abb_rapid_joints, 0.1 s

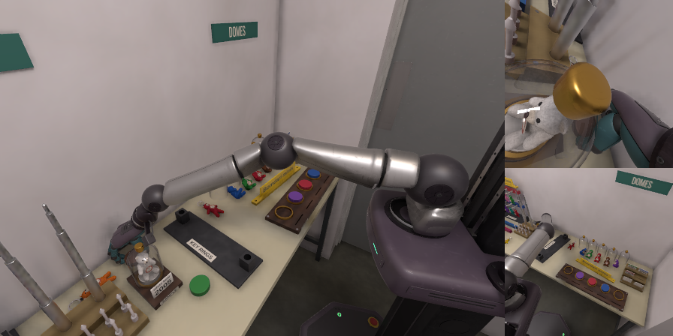R joints 8 89 54 36 -60 33 -10, 818 120 870, 6 -11 -99, 86 51 0, 52, tips 15 12 125, 24 78 125, 6 79 125, -10 40 66, -21 39 59. Torso joints 777. Base. Camera 346 510 1499, 19 -82 -54, -97 -23 0
MoveAbsJ [8.4,89.3,54.1,35.8,-60.0,33.0,-10.4], vmax, fine, tool0;
g_MoveTo 51.7;
Set_thumb [14.9,11.7,124.7];
Set_index [23.9,78.2,125.3];
Set_middle [6.4,78.6,125.4];
Set_ring [-10.0,40.0,65.7];
Set_little [-21.4,39.2,59.3];
Set_torso [777.3];
Set_base [0.0,0.0,0.0];

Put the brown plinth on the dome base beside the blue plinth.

MoveAbsJ [9.4,88.1,54.3,38.0,-61.0,33.1,-9.0], vmax, fine, tool0;
g_MoveTo 35.7;
Set_thumb [14.9,19.7,123.8];
Set_index [23.9,74.2,125.3];
Set_middle [6.4,74.6,124.4];
Set_ring [-10.0,40.0,63.0];
Set_little [-20.4,39.1,56.3];
Set_torso [778.1];
